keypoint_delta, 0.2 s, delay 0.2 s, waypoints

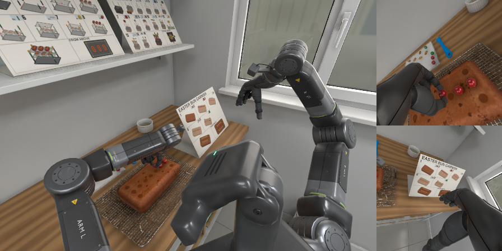R 219 291 595, 0 100 0, -37 0 93, 96, tips 15 -12 123, 21 106 124, 4 106 125, -13 107 122, -28 104 102. L -149 551 584, -1 100 0, 85 1 -53, 6, tips 15 -32 124, 16 -61 125, 7 -45 63, -10 -42 56, -22 -42 51. Base. Camera 679, 0 52 86, 100 0 0

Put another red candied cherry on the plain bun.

R499500500501499500501499500 L502510501497501502508501496t501490497i501510497m500500500r500501501l500500500 B499500500
